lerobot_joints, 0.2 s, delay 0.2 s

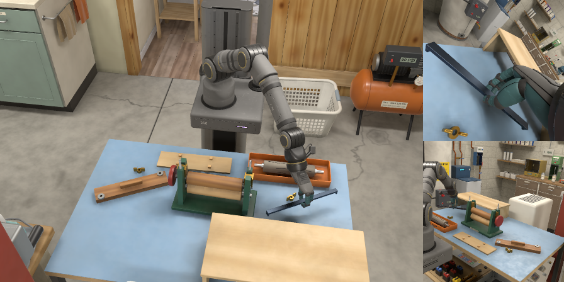R joints -41 47 -8 75 -1 22 12, 549 354 931, 0 0 -100, 89 45 0, 10, tips 13 27 105, 21 49 106, 6 50 105. Torso joints 578. Base. Camera 1471 199 2024, -72 -12 -68, -16 99 0
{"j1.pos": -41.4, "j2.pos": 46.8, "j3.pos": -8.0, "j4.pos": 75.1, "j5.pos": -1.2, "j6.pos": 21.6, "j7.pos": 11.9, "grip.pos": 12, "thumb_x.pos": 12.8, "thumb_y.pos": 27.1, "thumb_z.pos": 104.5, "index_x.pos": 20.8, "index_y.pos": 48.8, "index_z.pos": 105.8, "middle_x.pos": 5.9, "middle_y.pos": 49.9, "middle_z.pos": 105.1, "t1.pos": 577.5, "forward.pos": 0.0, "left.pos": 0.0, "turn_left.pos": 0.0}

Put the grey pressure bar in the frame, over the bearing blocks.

{"j1.pos": -39.9, "j2.pos": 33.3, "j3.pos": -10.9, "j4.pos": 72.6, "j5.pos": 1.9, "j6.pos": 40.0, "j7.pos": 8.8, "grip.pos": 0, "thumb_x.pos": 14.0, "thumb_y.pos": 37.0, "thumb_z.pos": 101.6, "index_x.pos": 19.4, "index_y.pos": 43.4, "index_z.pos": 103.5, "middle_x.pos": 5.4, "middle_y.pos": 45.4, "middle_z.pos": 103.2, "t1.pos": 578.4, "forward.pos": -0.1, "left.pos": 0.0, "turn_left.pos": 0.0}
